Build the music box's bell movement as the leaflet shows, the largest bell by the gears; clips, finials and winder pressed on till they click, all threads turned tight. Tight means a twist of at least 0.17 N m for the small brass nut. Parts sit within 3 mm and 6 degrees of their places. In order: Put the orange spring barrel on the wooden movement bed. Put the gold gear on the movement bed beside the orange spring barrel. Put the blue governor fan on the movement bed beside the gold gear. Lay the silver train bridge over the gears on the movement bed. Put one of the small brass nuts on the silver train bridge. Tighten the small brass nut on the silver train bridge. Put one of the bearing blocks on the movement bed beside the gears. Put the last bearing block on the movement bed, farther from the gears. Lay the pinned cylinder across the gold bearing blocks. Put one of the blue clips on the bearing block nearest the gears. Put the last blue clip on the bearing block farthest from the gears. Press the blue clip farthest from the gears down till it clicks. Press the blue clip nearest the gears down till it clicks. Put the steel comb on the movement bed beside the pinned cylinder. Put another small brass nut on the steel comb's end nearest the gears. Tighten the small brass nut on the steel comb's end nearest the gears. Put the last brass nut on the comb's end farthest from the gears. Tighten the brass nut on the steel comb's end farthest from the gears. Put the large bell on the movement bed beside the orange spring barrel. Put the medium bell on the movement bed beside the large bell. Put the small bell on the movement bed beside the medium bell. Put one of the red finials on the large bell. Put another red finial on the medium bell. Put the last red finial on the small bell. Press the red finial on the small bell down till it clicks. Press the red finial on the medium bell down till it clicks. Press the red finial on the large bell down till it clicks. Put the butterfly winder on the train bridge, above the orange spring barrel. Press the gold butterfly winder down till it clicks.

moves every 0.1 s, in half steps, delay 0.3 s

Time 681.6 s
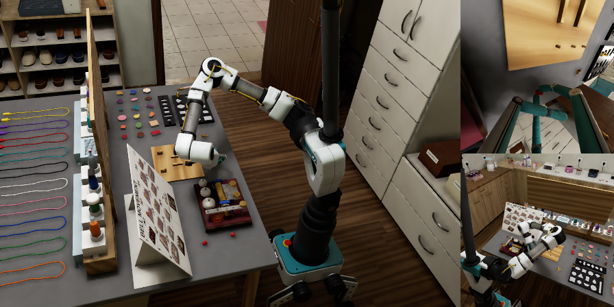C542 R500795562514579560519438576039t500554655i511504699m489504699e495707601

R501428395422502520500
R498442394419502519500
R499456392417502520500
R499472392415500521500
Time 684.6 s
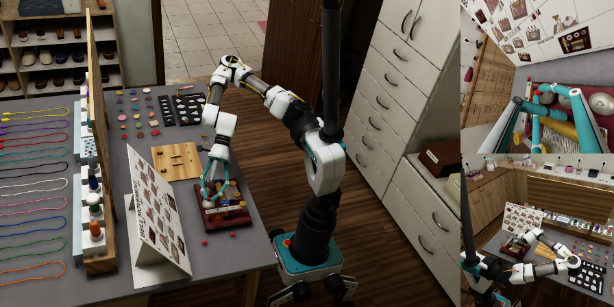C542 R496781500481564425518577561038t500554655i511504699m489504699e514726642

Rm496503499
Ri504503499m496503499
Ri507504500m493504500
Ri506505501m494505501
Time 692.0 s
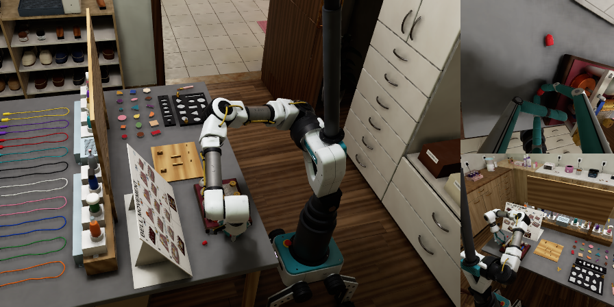C542 R520801472501594534503466594043t500554655i515508699m489506699e503708532

R506484463
R508488442i495499499
R507500440502498499500
R506510454
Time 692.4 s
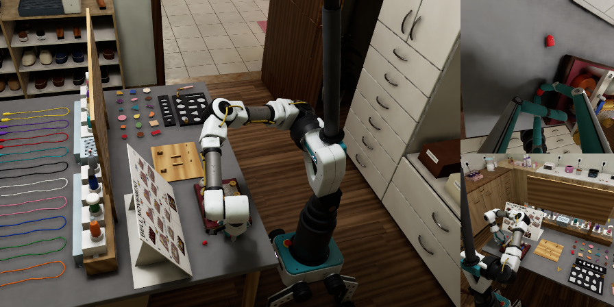C542 R520801471501594534503466594043t500554655i515506699m489506699e503708531

R504512474
Ri495500499
R503502497499500503500
hold
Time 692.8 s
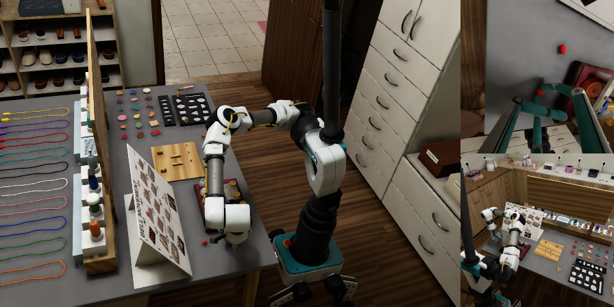C542 R520799463501594534502466594043t500554655i516506699m489506699e507710523

hold
Ri504502500m494503500
Ri505503500m496502499
Ri504502499m496502499
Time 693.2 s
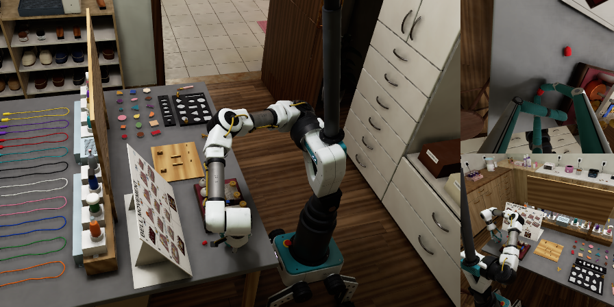C542 R521801460501594534502466594043t500554655i515507699m489506699e508711522

Ri505504500m494503500
Ri504504500m496503501
hold
hold
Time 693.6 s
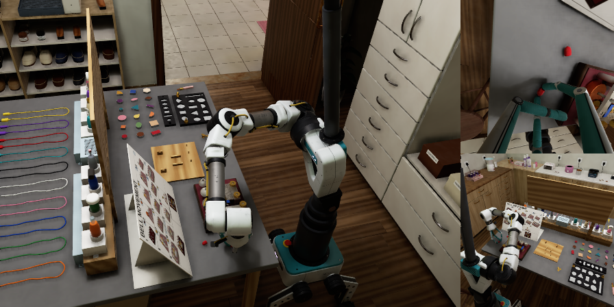C542 R521801460500594534502466594049t500554655i519509699m485509698e508711522

hold
hold
R503484501498494501500e502488504
R504470500496484502500e505474507
R508468503494462507500
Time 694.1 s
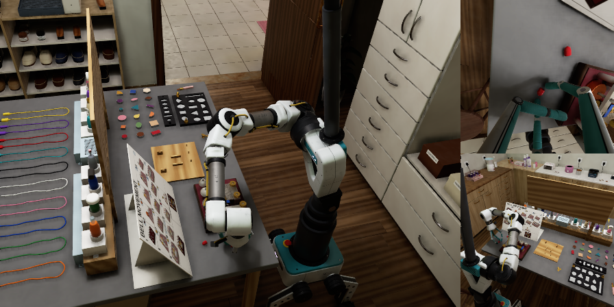C542 R521801460500594534502466594056t500554655i523513699m481512699e508711522

R511474506493442509500
R512484508496426515500
R514490507498420516500
R514494507502418519500
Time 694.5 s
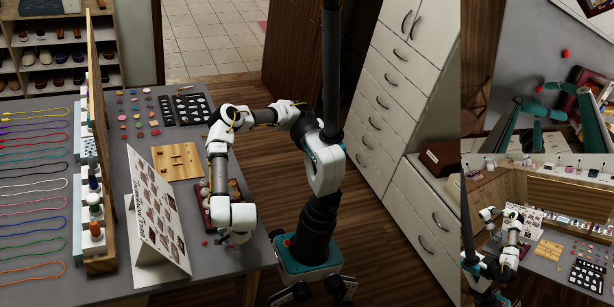C542 R521797461494595532490468594056t500554655i523513699m481512699e509707523

R513496505507420521500
R513496505510420524500
R514498507515422526500
R514498507521424528500e541464478
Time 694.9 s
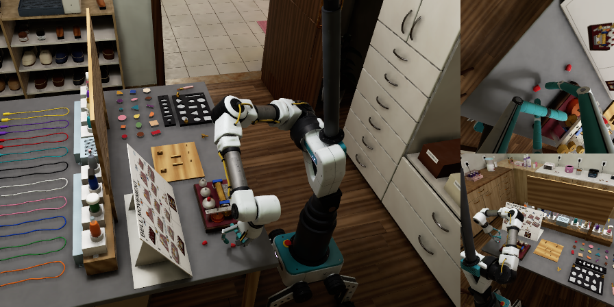C542 R521795461472593522451466580056t500554655i523513699m481512699e511700524

R512498508525426528500
R513500505529430531500
R511500506530436531500
R509500505527448528500
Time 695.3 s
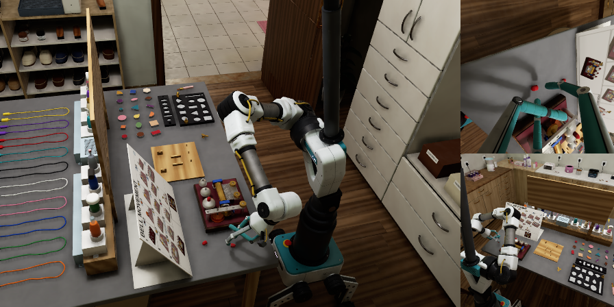C542 R521795462449585512427450547056t500554655i523513699m481512699e517694522

R506500504522462521500e522498480
hold
R503500501507492506500
hold
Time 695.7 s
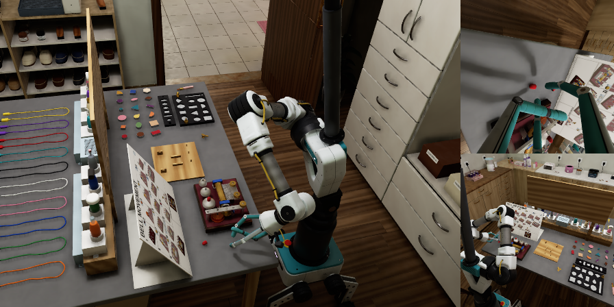C542 R522794462432574503427432509056t500554655i523513699m481512699e525689517

hold
hold
hold
Ri496498501
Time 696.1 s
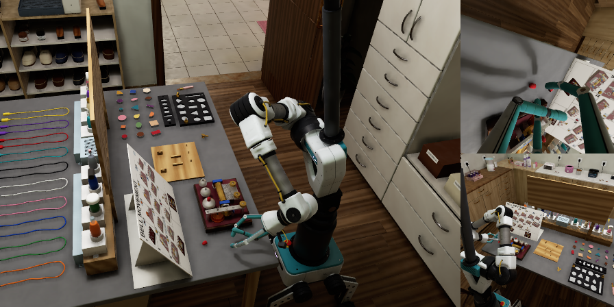C542 R522794462429571502429429502056t500554655i523513699m481512699e527690515

hold
hold
hold
hold
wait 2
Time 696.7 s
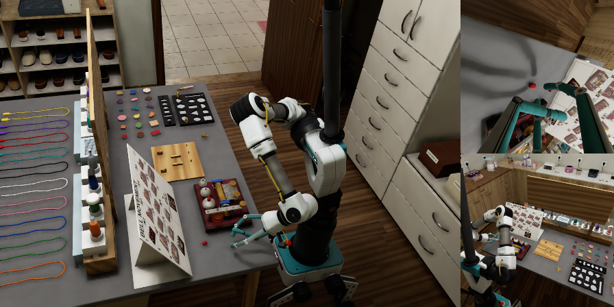C542 R522794462429571502429429502053t500554655i520511700m481512699e527690515

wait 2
Re488510503
Re474526505
R503498501e466536506
R503500501e459546506
R504512498498506501500e465558495
R505526496498514501500e480556483
R505538496498514501500e496550476
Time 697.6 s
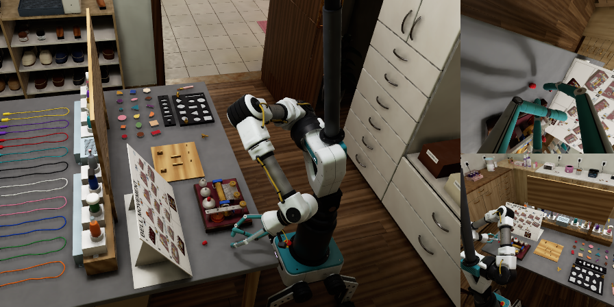C542 R522794462429571502429429502053t500554655i519511700m481512699e524693515

R503538497e500542478
R504526498
hold
R503504501500500500500
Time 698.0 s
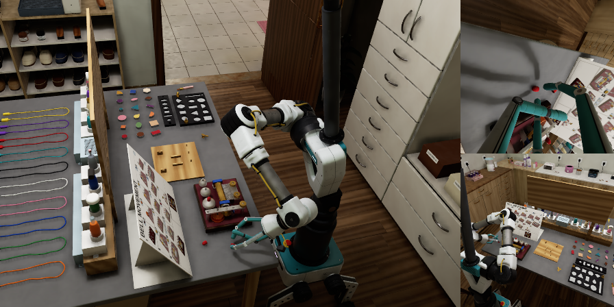C542 R522797462430571505429430506053t500554655i519511700m481512699e520702513

hold
hold
hold
Ri491495498m507495499
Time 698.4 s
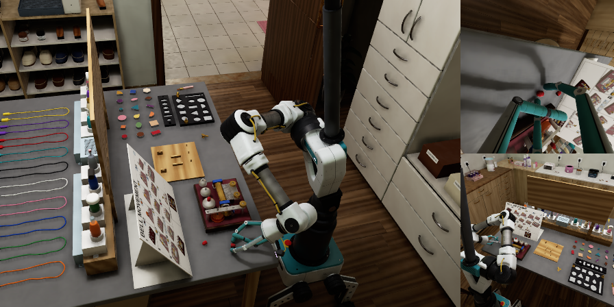C542 R522802462430571507430429507053t500554655i519511700m481512699e520705511

hold
Ri491495498m507496499
Ri492496498m507496499
Ri492496498m507496499
Rm507497500
R500498500i493497499m509498499
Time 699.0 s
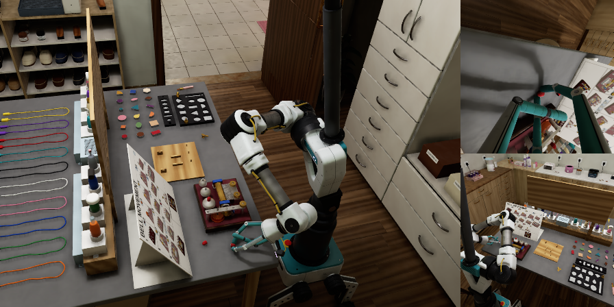C542 R522802462430571507430429507042t500554655i512506698m487507698e520705511

Rm509498498
hold
Ri493498498
hold
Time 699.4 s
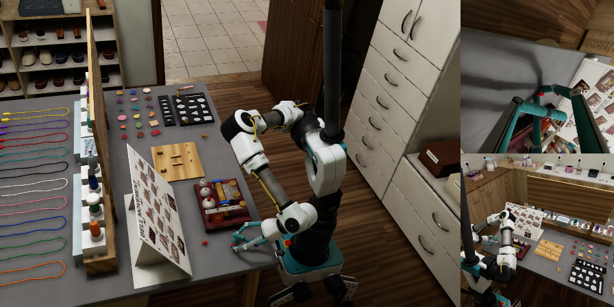C542 R523802462430571507430429507039t500554655i510505698m488506700e520705511

hold
R500478500
R498456505497502499500
R489432524479510492500
R477420547460518482500
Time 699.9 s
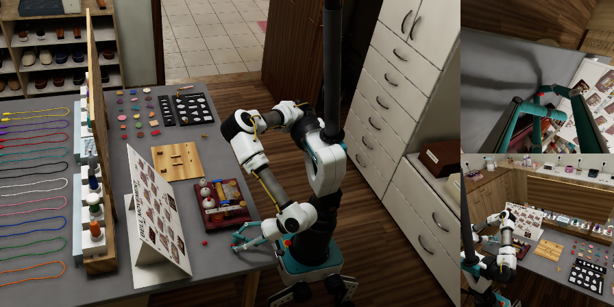C542 R522801462430571507430429508039t500554655i510505699m488506700e520705512

R462420568443526474500
R454428581437532468500
R453434583435536465500
R452440586435540460500
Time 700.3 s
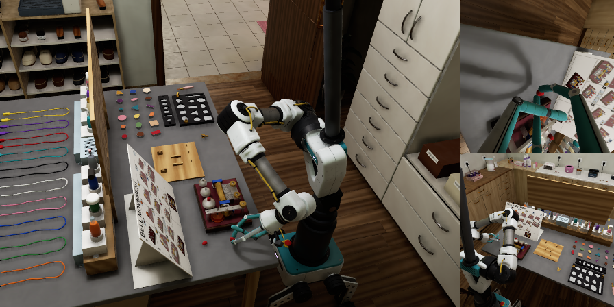C542 R521792465433574503427434518039t500554655i510504699m488505699e514699521

R453448583436540458500
R451456584439540454500
R453464583443540453500
R452472581446540449500
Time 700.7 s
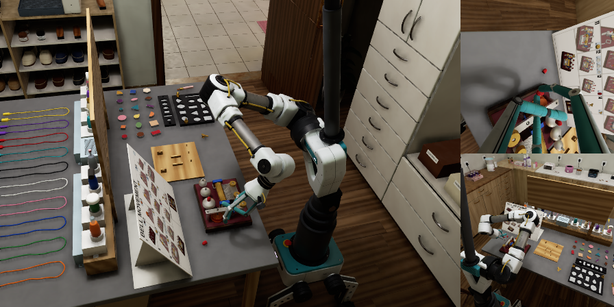C542 R514781477448584483424464554039t500554655i510504699m488505699e498697556

R452480581447540447500
R452490581450540443500
R450496582453540442500e579606695
R451502579456538438500e593596673
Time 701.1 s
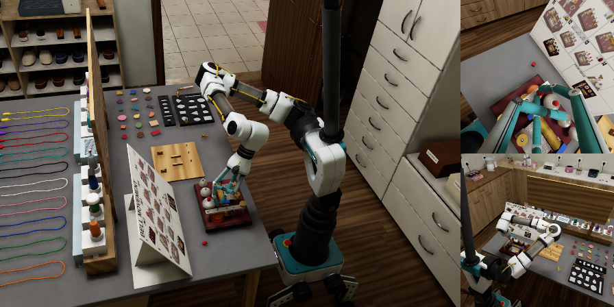C542 R507776489464587465433503575039t500554655i510504699m488505699e493710598

R452506577458536437500
R455510573461532438500
R463518557471524452500
R476524536482516468500
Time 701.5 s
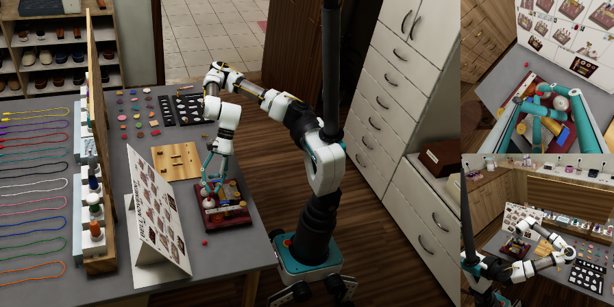C542 R499774504485581444466549580039t500554655i510504699m488505699e504728631

R491520515491508484500
R497510503
hold
hold
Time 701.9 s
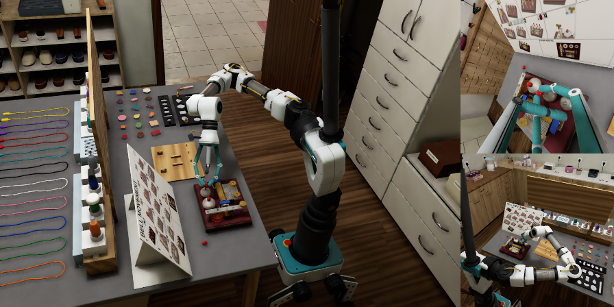C542 R493776514499572430496570572039t500554655i510504699m488505699e518739648

hold
R504498498
hold
R506498498
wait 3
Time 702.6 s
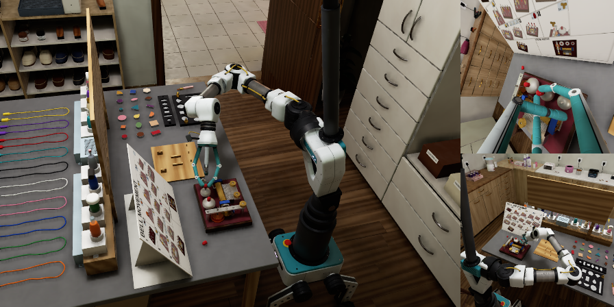C542 R492778514500571429500571571039t500554655i510504699m488505699e519740649

hold
R505500496502500499500
R504502494
R504506494
R503510497
R504510498
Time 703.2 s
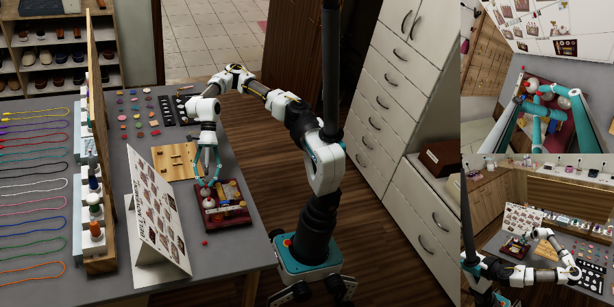C542 R493778514500571429499571571039t500554655i510504699m488505699e519740649

R504510498
hold
R503506497
R503496497
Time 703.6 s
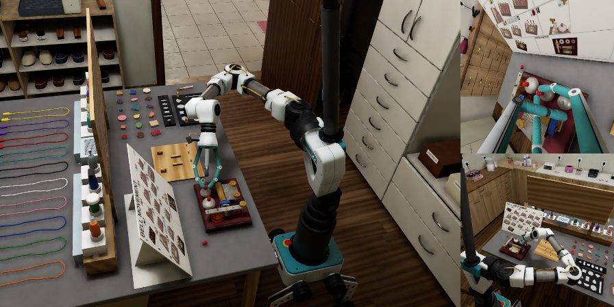C542 R493779514500571430500570571039t500554655i511503699m489506699e519740648

hold
hold
hold
hold
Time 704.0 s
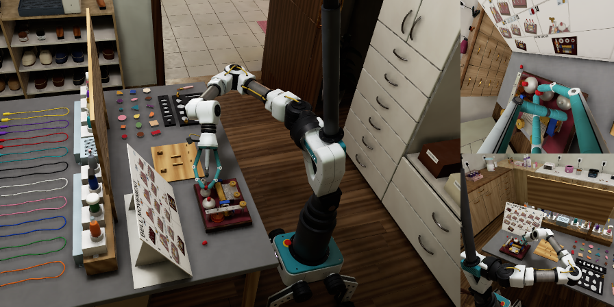C542 R493780514500571430500570571038t500554655i511501698m489504699e519741649

hold
R503488497
R503480497502498499500
R503480497
hold
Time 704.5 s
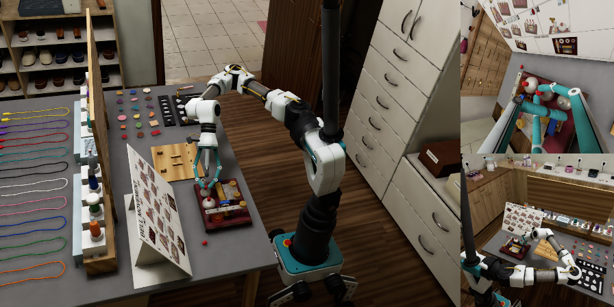C542 R493780514501571430500570571038t500554655i511502699m489505699e519740648

hold
hold
hold
hold
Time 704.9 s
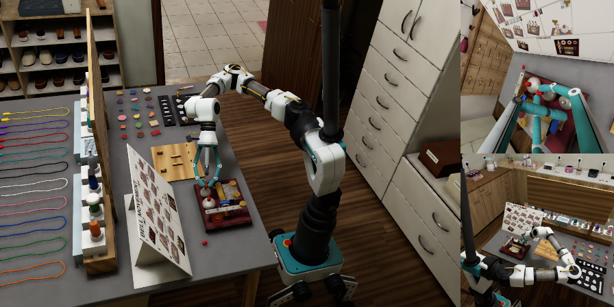C542 R493777514501572430500570572039t500554655i511502699m489505699e518740648

R502498499
R500498500
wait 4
R501500497502500499500
R501504497504500498500
R501506497
R502508499
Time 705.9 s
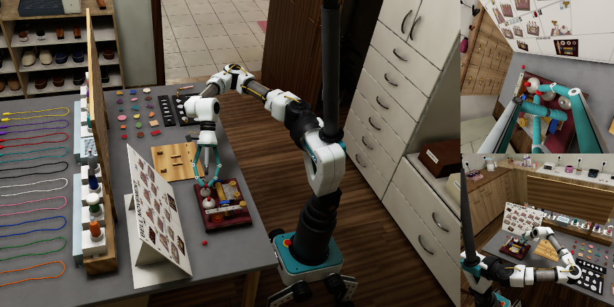C542 R493777514501572430499570572039t500554655i511502699m489505699e518740648

R502508499
R502510499
R503510497
R503508497
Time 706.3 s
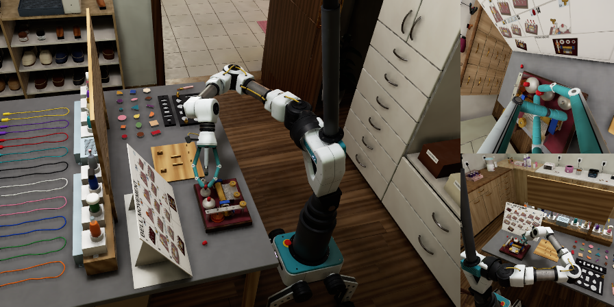C542 R493778514502573431500569573039t500554655i511502699m489505699e517740647

R504506498
R502498499
hold
R503496497
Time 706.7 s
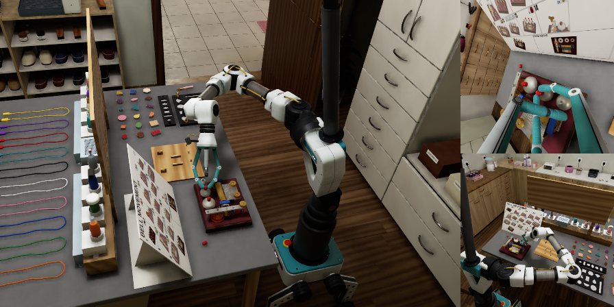C542 R492780514502573431500569573038t500554655i511503699m489505699e517740647

hold
hold
hold
Ri500501500m500501500
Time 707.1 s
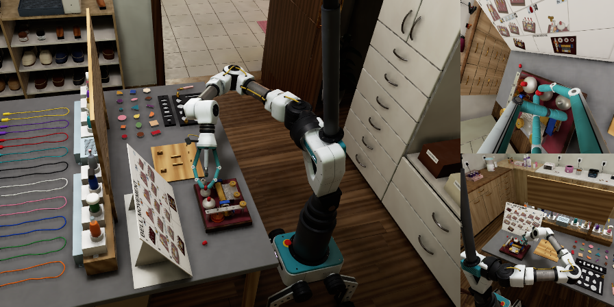C542 R492780514502573431500569573038t500554655i511503699m489504699e518740647

Ri504503498m495503499
Ri504503499
Ri504503499m495503499
Ri508505501m494504501
Ri505505501m496503501
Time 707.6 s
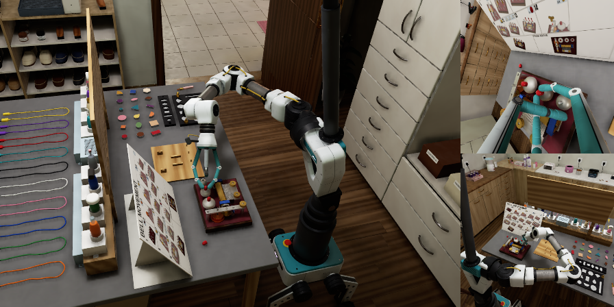C542 R493780514502573431500569573041t500554655i512504699m488505699e517740647

Ri503504501
Ri500502501
Rm500501501
hold
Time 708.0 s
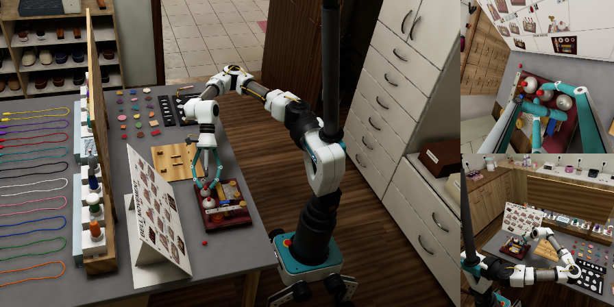C542 R493780514502573431500569573052t500554655i520509698m481510699e517740647

hold
R502482506m501500500
R502468506504502498500
R503460471517512488500
R503466425533524480500
R504476381545536474500e373422330
R505486363552546474500
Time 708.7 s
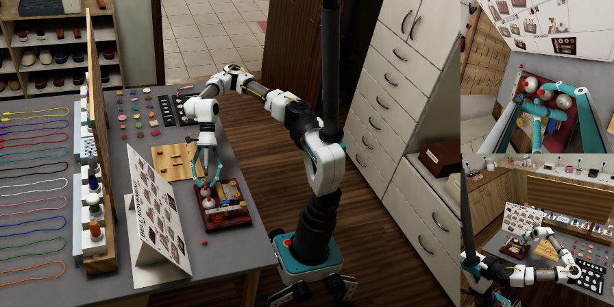C542 R492778515502573432500568573053t500554655i520511699m481511700e518740647

R505500359555550476500
R506518361554552479500
R504540368552550484500
R505554374548548490500e480458285
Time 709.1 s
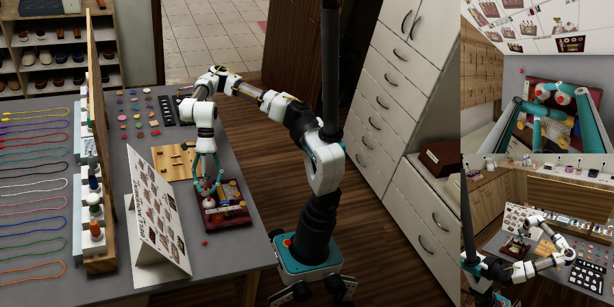C542 R493775500503586449523549584053t500554655i520511699m481511700e499728623

R507562384543546495500e498476296
R505562394540542498500e513490312
R505554415532534499500e520500348
R504538438522526501500e520506389
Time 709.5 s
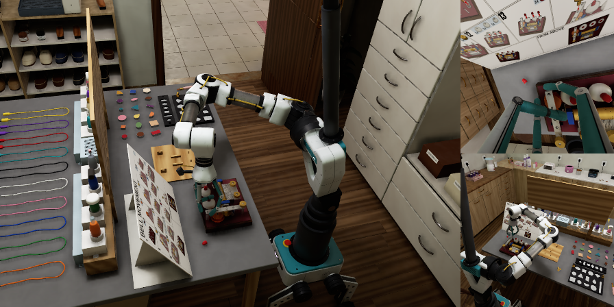C542 R493781478503598478553517583053t500554655i520511699m481511700e489717583

R505520465512516502500
hold
hold
hold
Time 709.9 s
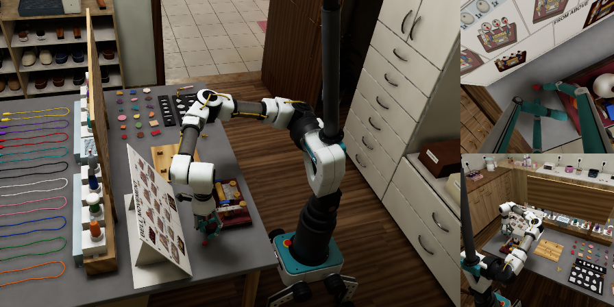C542 R493791464502600499570499572053t500554655i520511699m481511700e492716554

hold
R499516498500498500500
R497532499501498502500
R499542498
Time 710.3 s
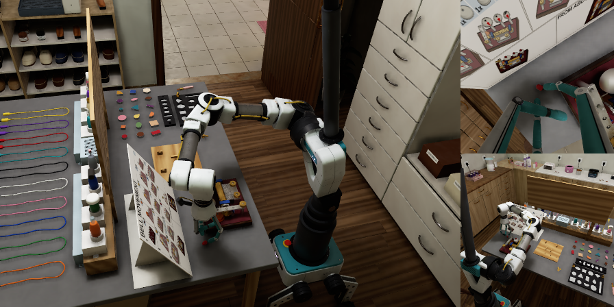C542 R493792462502600501572498569053t500554655i520511699m481511700e493716551

R499536498
R502522499
hold
R504502498
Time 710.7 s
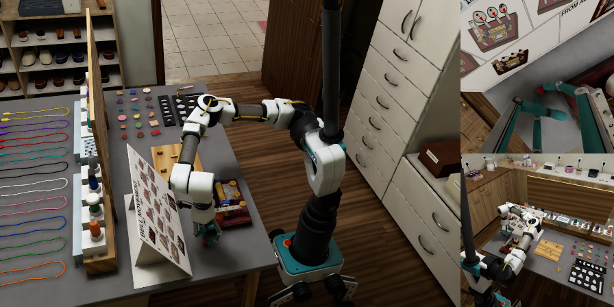C542 R493796462502600501572498570053t500554655i520511699m481511700e492718550

hold
hold
Ri492496499m509495498
hold
Ri492496499m509495498
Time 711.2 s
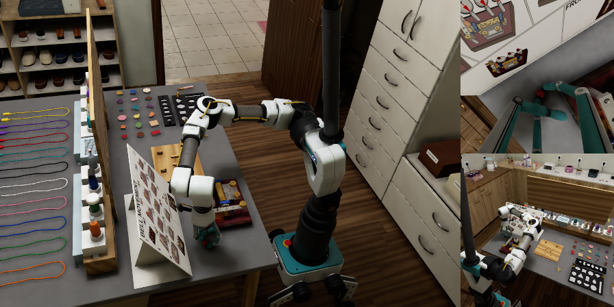C542 R493800462501600501572498570053t500554655i520511699m481511700e492720550

Ri492496499m508496499
Ri492496499m507496499
Rm507497499
hold
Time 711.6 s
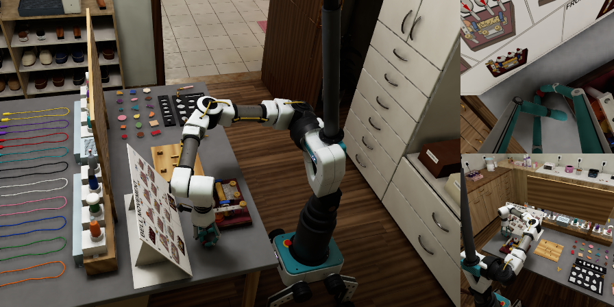C542 R493800462501600501572498570041t500554655i513507698m489506698e492720550

R502500499i493499498m507500498
hold
hold
R513492499
